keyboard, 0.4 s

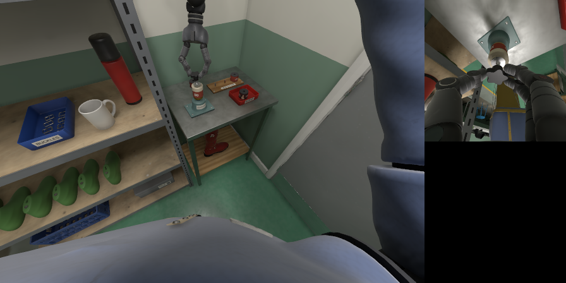R -81 357 650, -8 94 -33, 98 3 -17, 33, tips 0 -27 176, 15 27 178, -15 30 178. Base. Camera 1394, 0 82 58, 100 0 0

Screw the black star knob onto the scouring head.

> d4 f6 w1 x15
